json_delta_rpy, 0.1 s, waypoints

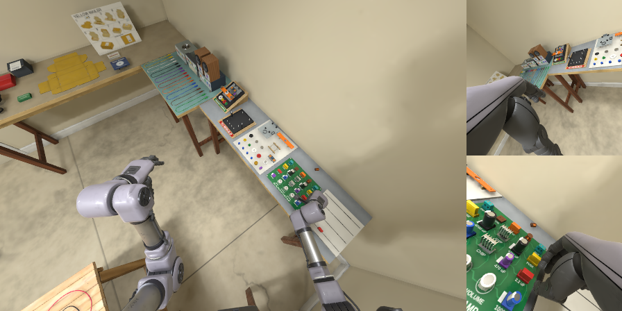R 332 -430 72, 3 -7 -100, 55 -83 8, 22, tips 15 28 124, 22 65 125, 5 65 125, -11 40 66, -27 38 59. L 428 265 374, 7 6 -100, -99 15 -6, 96, tips 15 12 123, 26 -105 124, 5 -106 125, -16 -106 122, -40 -102 103. Base. Head -6 64. Camera 221 -6 930, 43 -4 -90, -10 -100 0

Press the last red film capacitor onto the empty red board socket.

{"right": {"position": {"x": -18.5, "y": -4.1, "z": 2.9}, "rotation": {"roll": -0.5, "pitch": -0.3, "yaw": 0.4}, "thumb": {"thumb_x": 0.1, "thumb_y": 0.1, "thumb_z": 0.0}, "index": {"index_x": 0.2, "index_y": 0.0, "index_z": 0.0}, "middle": {"middle_x": 0.0, "middle_y": 0.7, "middle_z": -0.1}, "ring": {"ring_x": 0.0, "ring_y": 0.0, "ring_z": 0.3}, "little": {"little_x": -0.1, "little_y": 0.3, "little_z": -0.3}}, "left": {"position": {"x": -0.6, "y": -0.4, "z": -0.4}, "thumb": {"thumb_x": 0.0, "thumb_y": -0.3, "thumb_z": 0.1}, "little": {"little_x": 0.1, "little_y": -0.4, "little_z": 0.2}}, "base": {"forward": 0.3, "left": 0.1, "turn_left": 0.0}, "head": {"pan": 0.5, "tilt": 0.0}}
